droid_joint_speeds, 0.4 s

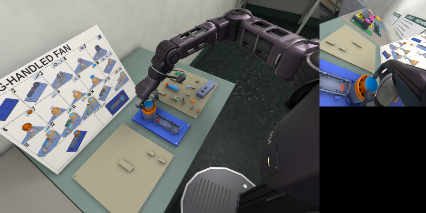R joints 82 51 -91 109 85 -48 -3, 486 -88 72, 1 1 -100, 49 87 1, 18, tips 14 18 91, 14 59 92, 5 38 52, -8 35 47, -18 35 43. Torso joints 598. Base. Camera 278 238 561, 27 -55 -79, -91 -42 -2

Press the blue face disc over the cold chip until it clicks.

[-0.04, -0.01, -0.01, -0.02, -0.03, 0.03, -0.01, 0.96, 0.000, 0.000, 0.000, 0.000, 0.000, 0.000, 0.000, 0.000, 0.000, 0.000, 0.000, 0.000, 0.000, 0.000, 0.000, 0.000, 0.000, 0.000, 0.000]
